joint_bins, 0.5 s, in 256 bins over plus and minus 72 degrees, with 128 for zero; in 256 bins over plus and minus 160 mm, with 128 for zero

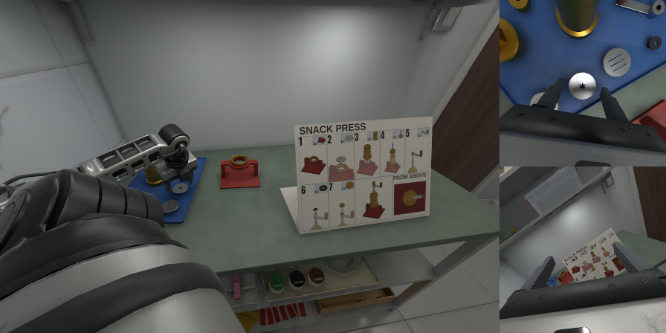R joints 55 44 -7 135 -106 68 40, 407 -124 1218, 68 73 -7, 68 -67 -31, 110. L joints -51 55 55 115 -127 97 89, 210 579 816, -3 29 -96, 99 11 0, 68. Torso joints 343. Base. Head 50 36. Camera 96 67 1232, 52 62 -59, 76 -64 0

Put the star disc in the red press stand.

128 128 128 128 128 128 128 255 128 127 126 127 127 125 128 158 128 128 128 128 128 128
